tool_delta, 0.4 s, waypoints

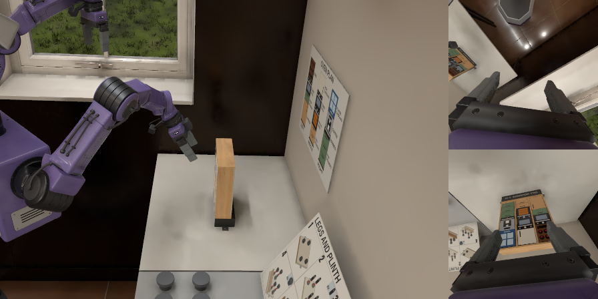R -69 797 1316, 51 86 3, -5 0 100, 94. L -434 504 1533, 0 100 0, -74 0 67, 94. Base. Camera 1069, 3 51 86, 100 -5 0

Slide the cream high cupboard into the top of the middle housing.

R510499478501500500500 L499499500 B500500501
